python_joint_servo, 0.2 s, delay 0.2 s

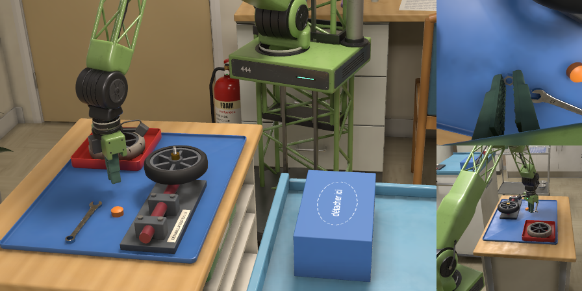R joints 2 48 100 0 32 -149, 889 -34 773, 0 0 -100, 54 84 0, 12. Torso joints 576. Base. Camera 2039 1010 1600, -75 -49 -44, -52 85 -6
arm.servo_j([0.040, 0.842, 1.742, -0.002, 0.553, -2.606])
arm.gripper.move(0.012)
torso.move(0.576)
base.move(0.000, 0.000, 0.000)

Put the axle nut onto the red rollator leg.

arm.servo_j([-0.029, 0.738, 1.784, -0.005, 0.619, -2.730])
arm.gripper.move(0.009)
